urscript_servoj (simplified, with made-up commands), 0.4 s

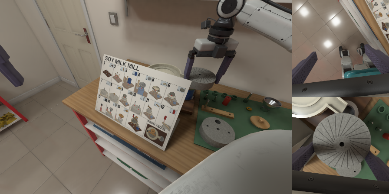R joints 118 82 -99 104 98 -107 49, 379 -454 202, 0 0 -100, -44 -90 0, 127. L joints 146 27 -116 85 -43 99 -129, 417 145 373, 0 0 -100, 0 -100 0, 128. Torso joints 398. Base. Head -30 43. Camera 143 -43 492, 63 -37 -68, -50 -87 0
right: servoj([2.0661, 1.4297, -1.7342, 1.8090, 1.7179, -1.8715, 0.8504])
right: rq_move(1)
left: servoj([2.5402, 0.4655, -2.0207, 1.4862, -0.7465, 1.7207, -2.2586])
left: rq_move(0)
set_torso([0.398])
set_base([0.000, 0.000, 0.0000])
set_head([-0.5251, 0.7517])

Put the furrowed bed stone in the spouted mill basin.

right: servoj([2.0388, 1.3087, -1.7155, 1.6882, 1.7217, -1.8542, 0.6873])
right: rq_move(80)
left: servoj([2.5420, 0.4693, -2.0208, 1.4912, -0.7468, 1.7194, -2.2576])
set_base([0.000, 0.000, 0.0001])
